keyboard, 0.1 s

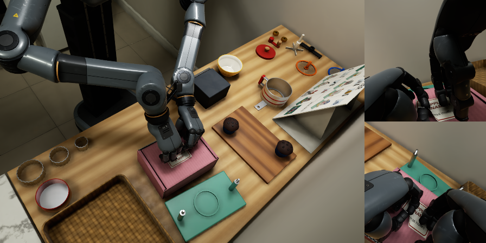R 47 713 392, -7 98 21, 55 21 -80, 27, tips 17 26 124, 26 69 125, 6 69 125, -14 68 121. L 94 736 396, -22 79 -58, -61 35 71, 0, tips 17 -39 106, 24 -50 109, 6 -45 63, -14 -43 56. Base. Camera 819, 11 82 56, 99 -13 0

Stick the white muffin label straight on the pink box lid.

R> a1 f6 x1
